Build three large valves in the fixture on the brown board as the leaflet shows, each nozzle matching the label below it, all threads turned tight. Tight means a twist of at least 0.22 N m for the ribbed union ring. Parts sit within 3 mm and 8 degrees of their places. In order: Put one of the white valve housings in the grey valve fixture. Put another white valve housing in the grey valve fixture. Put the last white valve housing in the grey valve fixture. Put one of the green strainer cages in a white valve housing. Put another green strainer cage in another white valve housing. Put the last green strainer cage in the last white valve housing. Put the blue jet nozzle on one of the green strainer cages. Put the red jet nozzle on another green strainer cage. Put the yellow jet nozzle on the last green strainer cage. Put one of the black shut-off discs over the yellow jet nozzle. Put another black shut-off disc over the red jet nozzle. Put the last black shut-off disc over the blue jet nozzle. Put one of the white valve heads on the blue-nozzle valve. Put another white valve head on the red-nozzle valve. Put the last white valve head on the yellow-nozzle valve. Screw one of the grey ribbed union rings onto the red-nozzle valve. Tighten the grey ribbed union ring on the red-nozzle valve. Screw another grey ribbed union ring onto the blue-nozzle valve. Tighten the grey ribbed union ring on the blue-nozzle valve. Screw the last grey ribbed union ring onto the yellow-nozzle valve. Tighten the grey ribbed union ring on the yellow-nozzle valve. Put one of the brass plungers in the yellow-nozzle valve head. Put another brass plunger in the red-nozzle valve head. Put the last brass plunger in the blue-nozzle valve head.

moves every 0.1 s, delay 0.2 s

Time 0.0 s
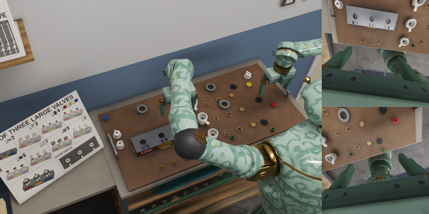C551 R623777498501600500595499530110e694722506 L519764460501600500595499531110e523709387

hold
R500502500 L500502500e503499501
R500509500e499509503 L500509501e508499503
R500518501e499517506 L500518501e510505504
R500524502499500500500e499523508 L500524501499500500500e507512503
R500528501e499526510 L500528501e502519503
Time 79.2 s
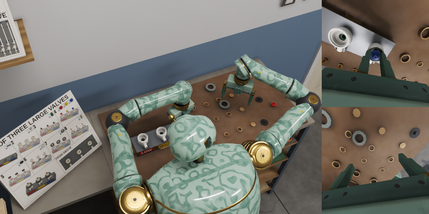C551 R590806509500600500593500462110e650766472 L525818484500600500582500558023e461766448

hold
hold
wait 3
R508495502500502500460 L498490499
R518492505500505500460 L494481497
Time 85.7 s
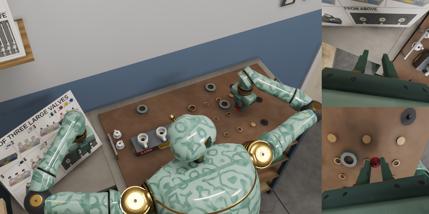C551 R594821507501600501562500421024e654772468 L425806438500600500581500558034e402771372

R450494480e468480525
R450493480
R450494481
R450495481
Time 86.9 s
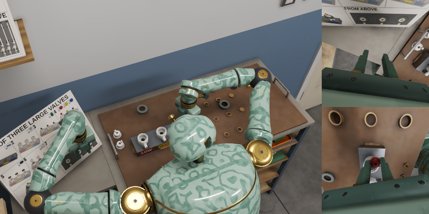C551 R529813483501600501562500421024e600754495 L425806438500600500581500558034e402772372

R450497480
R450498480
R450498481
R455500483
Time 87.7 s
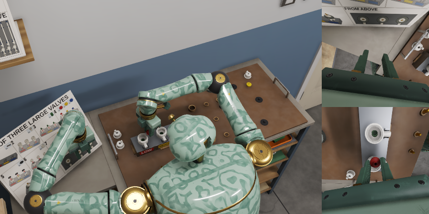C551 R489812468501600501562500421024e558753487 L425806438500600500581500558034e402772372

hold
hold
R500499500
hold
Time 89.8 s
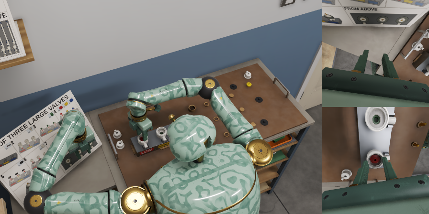C551 R483817467507600493562490422034e550757485 L425806438500600500581500558034e402772372

R506493503
R514486508
R525485517501500501500
R534488524501500501508
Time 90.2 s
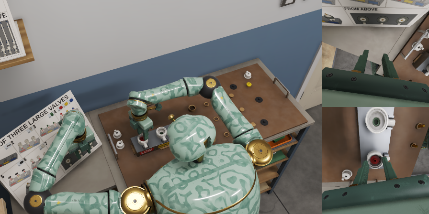C551 R485815468507600493562490422034e551756485 L425806438500600500581500558034e402772372

R541492528
R544495530500501500500
R545498531
R545499531501501500500
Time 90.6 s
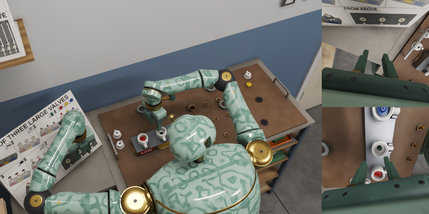C551 R500811479505600494562492422042e566753491 L425806438500600500581500558034e402772372

R544500531
R545502530501501499500
R545503530501501499500
R545503531501501500500
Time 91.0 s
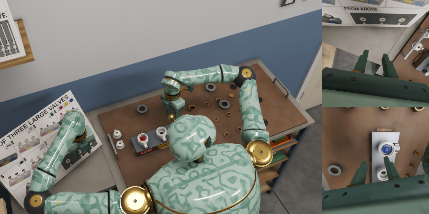C551 R519811492504600495560493421042e587752495 L425806438500600500581500558034e402772372

R545504531
R545504531501501500500
R544505531
R545505531
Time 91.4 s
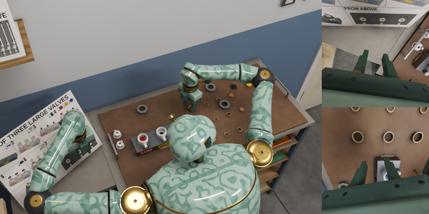C551 R539813505504600495560494420042e606754494 L425806438500600500581500558034e402772372

R545506531501501500500
R544506531
R545506531
R545506530501501500500
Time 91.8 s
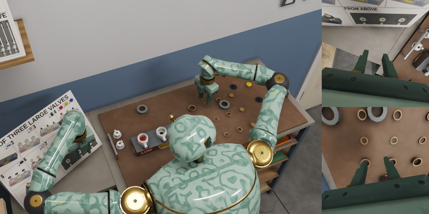C551 R558815518502600496559495419042e621757490 L425806438500600500581500558034e402772372

R545506531
R544507531502501500500
R544507530
R545507531
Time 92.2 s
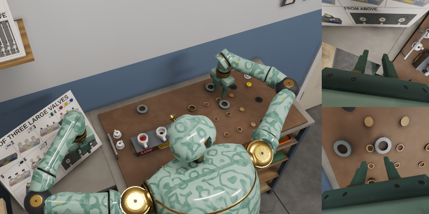C551 R577818531502600497558496419042e631760487 L425806438500600500581500558034e402772372

R544508531
R544508531501501500500
R544508531
R543508530502501500500
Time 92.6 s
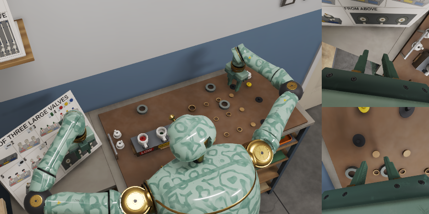C551 R597822544501600497557497418042e635763485 L425806438500600500581500558034e402772372

R540507527
R534506523
R525504518501500500500
R516503512
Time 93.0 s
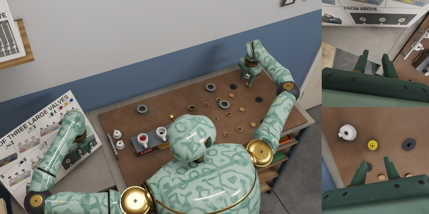C551 R614825556500600499556499417042e633766487 L425806438500600500581500558034e402772372

R508501506
hold
R500499500501501500500
hold
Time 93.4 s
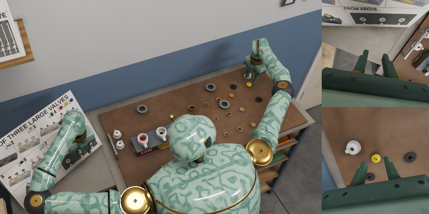C551 R620826561500600499556499417042e629768489 L425806438500600500581500558034e402772372

hold
R499503498
R497506496
R498509496
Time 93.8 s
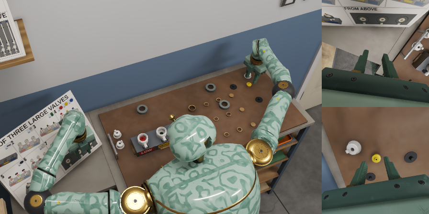C551 R620826561500600500556500417042e629768489 L425806438500600500581500558034e402772372

R499510498
R500511500
R500511500
R500508499
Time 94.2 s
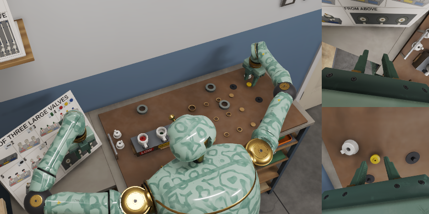C551 R619831560500600500556500417042e631770488 L425806438500600500581500558034e402772372

R500505499
hold
hold
hold
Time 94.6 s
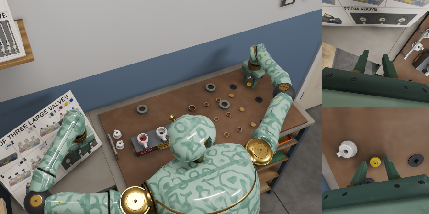C551 R619834560500600500556500417042e631771489 L425806438500600500581500558034e402772372

R501500500500500500460
R501500500500500500460
R500499499500500500466
hold
hold
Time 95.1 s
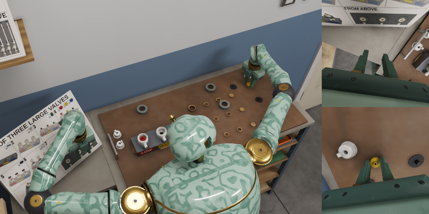C551 R620834560500600500556500417024e631772489 L425806438500600500581500558034e402772372

R500500500
hold
hold
hold
hold
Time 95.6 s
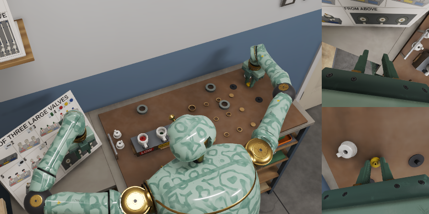C551 R619834560500600500556500417024e631772489 L425806438500600500581500558034e402772372

hold
R499490499
R496481496e502488497
R483482486
R468487475
R460490469
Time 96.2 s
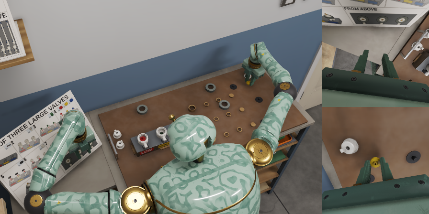C551 R619830559500600500556500417024e631769488 L425806438500600500581500558034e402772372

R457490467
R456490467
R456490467
R456490466
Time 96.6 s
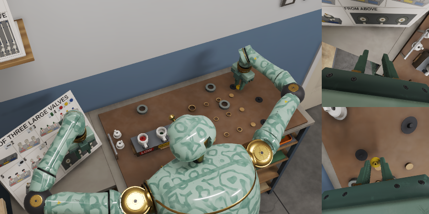C551 R600825546500600500556500417024e637766484 L425806438500600500581500558034e402772372

R456489466
R456490467
R456491467e486489506
R455491466
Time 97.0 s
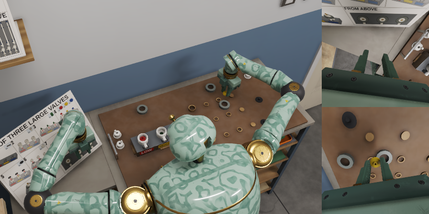C551 R581821532500600500556500417024e636763484 L425806438500600500581500558034e402772372

R455491466
R455492466
R455492466
R456492466
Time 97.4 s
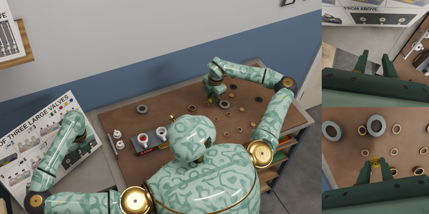C551 R562817518501600500556500417024e629759487 L425806438500600500581500558034e402772372

R456493466
R455493466
R455494466
R455495466
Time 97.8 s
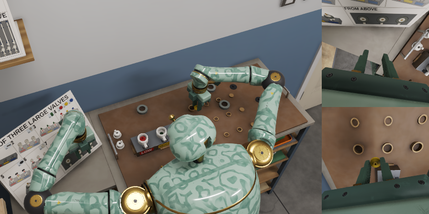C551 R543814504501600501556500417024e616755492 L425806438500600500581500558034e402772372

R454495466
R454497466
R455499466
R460502470
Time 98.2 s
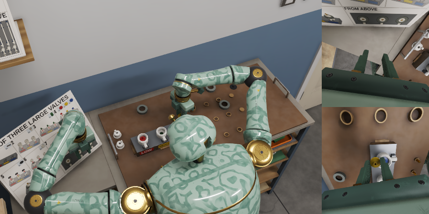C551 R524812490501600501556500417024e598753495 L425806438500600500581500558034e402772372

R466504474
R475506481
R484506487
R492504494
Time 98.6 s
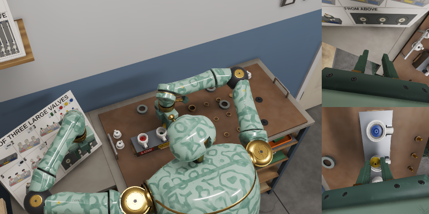C551 R508813478501600501556500417024e579752494 L425806438500600500581500558034e402772372

hold
hold
hold
R500501499
R500503499
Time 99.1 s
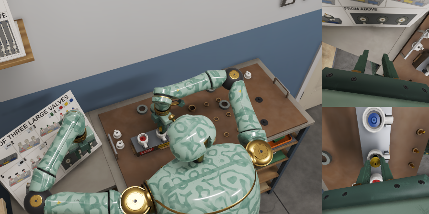C551 R505815476500600501556500417024e574754494 L425806438500600500581500558034e402772372

R500505500
R500506500
R500505499
R500503499
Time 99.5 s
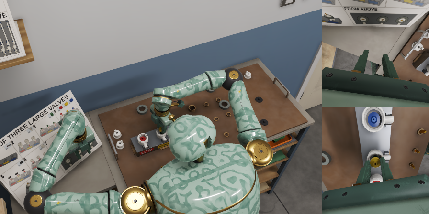C551 R505816476500600500556500417024e574755494 L425806438500600500581500558034e402772372

hold
hold
hold
R501500500499500500510
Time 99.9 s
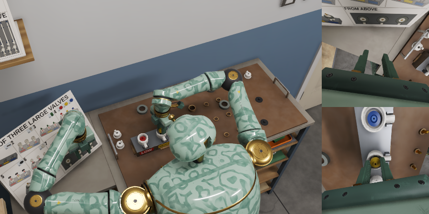C551 R505818476500600501556500417024e574755494 L425806438500600500581500558034e402772372

hold
hold
R500499499
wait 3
R504491500
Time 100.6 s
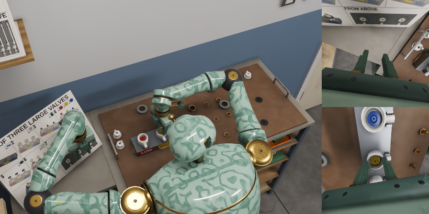C551 R505818476500600500556499417034e574756494 L425806438500600500581500558034e402772372

R510484502
R525485505
R539490508500500500493
R548494510
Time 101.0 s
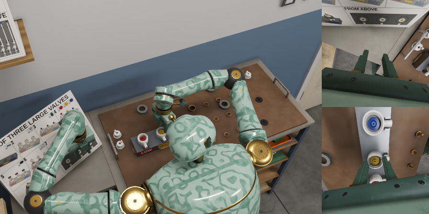C551 R508814477500600500556500417034e576754494 L425806438500600500581500558034e402772372

R552497510
R553500510
R553501511501501499500
R553502511e555504488
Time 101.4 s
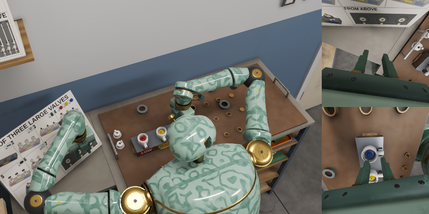C551 R528812481499600500556500417027e596753495 L425806438500600500581500558034e402772372

R552503511e553506484
R552504511e553511481
R553505511e554512476
R553505511
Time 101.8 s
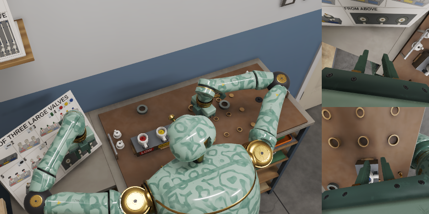C551 R551813485499600500555501417027e620755490 L425806438500600500581500558034e402772372

R553505510500501499500
R553507511
R553507511
R552507511
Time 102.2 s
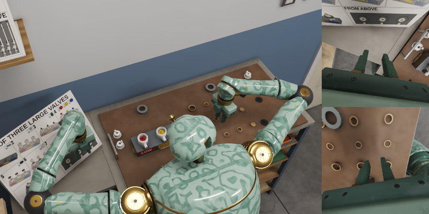C551 R574815490499600500554500416027e643763478 L425806438500600500581500558034e402772372

R553508511
R552508511
R553509511
R553510511501501498500
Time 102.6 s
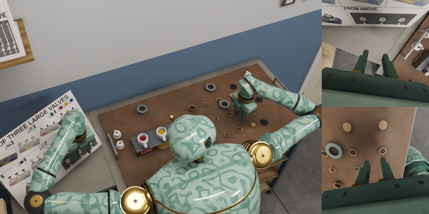C551 R596819494498600500555500416027e658776463 L425806438500600500581500558034e402772372

R552510510e510522472
R547510509e507518476
R539510508e506510480
R529508506e504500487
